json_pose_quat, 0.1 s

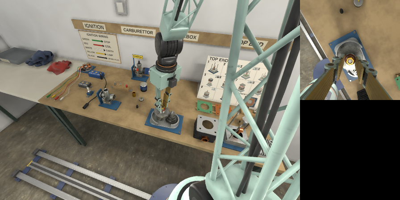R 500 -17 140, 0 0 -100, 36 -93 0, 35. Base. Camera 58 187 669, 67 -20 -71, -29 -96 0
{"arm": {"position": [0.500, -0.017, 0.140], "rotation": [0.001, 0.983, 0.183, 0.000], "gripper": 0.035}, "base": [0.000, 0.000, 0.000]}

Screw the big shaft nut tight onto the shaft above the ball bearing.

{"arm": {"rotation": [0.001, 0.932, 0.363, 0.000]}}
